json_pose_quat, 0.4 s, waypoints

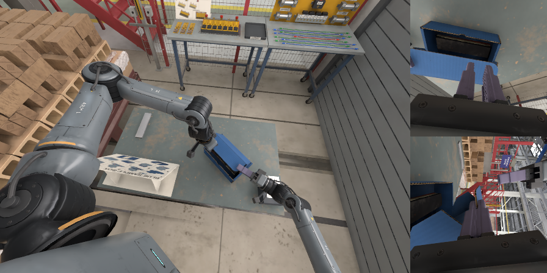R 470 47 194, -9 99 -6, -23 3 97, 2. L 439 217 258, 23 -4 -97, 15 99 -1, 18. Base. Head 41 62. Camera 208 42 892, 35 31 -88, 66 -75 0
{"right": {"position": [0.470, 0.047, 0.194], "rotation": [0.047, -0.114, 0.717, 0.686], "gripper": 0.002}, "left": {"position": [0.439, 0.217, 0.258], "rotation": [0.115, 0.075, 0.990, -0.012], "gripper": 0.018}, "base": [0.000, 0.000, 0.000], "head": [0.720, 1.081]}

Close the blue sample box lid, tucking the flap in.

{"right": {"position": [0.475, 0.045, 0.181], "rotation": [0.153, -0.215, 0.722, 0.640], "gripper": 0.000}, "left": {"position": [0.453, 0.147, 0.232], "rotation": [0.106, 0.075, 0.991, -0.010]}}
